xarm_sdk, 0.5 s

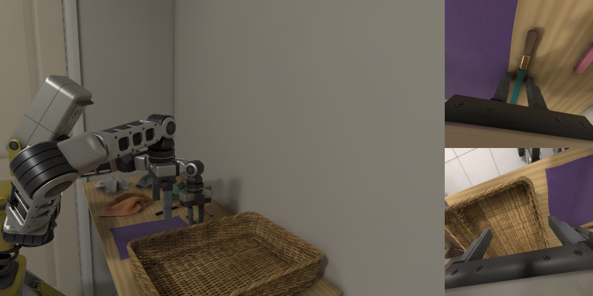R 362 -292 215, 0 0 -100, 0 100 0, 110. L 558 -44 14, 1 -14 -99, 99 11 0, 30. Base. Camera 181 -1028 532, 43 88 -21, 90 -43 4
right.set_servo_cartesian([362.4, -292.4, 215.4, 180.0, 0.0, 179.9])
right.set_gripper_position(850)
left.set_servo_cartesian([558.4, -43.7, 14.2, -179.7, 8.0, 96.6])
left.set_gripper_position(233)
base.move(0.0, 0.0, 0.0)

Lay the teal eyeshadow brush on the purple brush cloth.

right.set_servo_cartesian([362.5, -292.4, 215.4, 180.0, 0.0, 179.9])
left.set_servo_cartesian([558.4, -43.7, 15.2, -180.0, 8.0, 96.9])
left.set_gripper_position(129)
